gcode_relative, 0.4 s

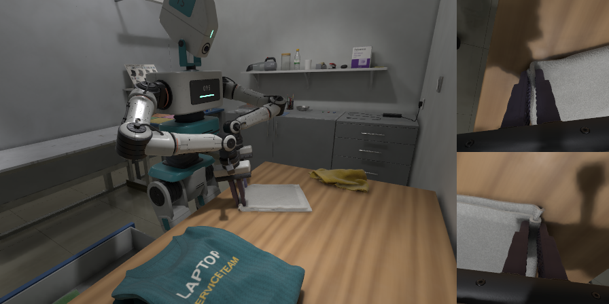R 387 -135 819, 11 20 -97, -89 -41 -19, 12. L 318 6 820, 23 -4 -97, 88 44 19, 8. Base. Camera 818 -864 1299, -52 79 -31, 84 54 -3

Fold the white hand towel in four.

T1 G91 G1 X10.7 Y6.2 Z24.4 A-0.3 B0.3 C0.0 S7.1
T2 G91 G1 X11.0 Y6.8 Z24.5 A-0.4 B0.5 C0.2 S4.9
